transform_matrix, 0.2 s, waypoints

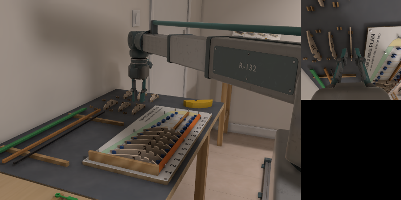R 654 -549 51, 0 0 -100, -100 -1 0, 20. Camera 171 502 397, 36 -89 -29, -92 -39 2
matrix: 0.005 -1.000 -0.002 0.654 -1.000 -0.005 0.002 -0.549 -0.002 0.002 -1.000 0.051; gripper: 0.020

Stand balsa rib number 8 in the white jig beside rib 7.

matrix: 0.006 -1.000 -0.002 0.653 -1.000 -0.006 0.001 -0.549 -0.001 0.002 -1.000 0.028
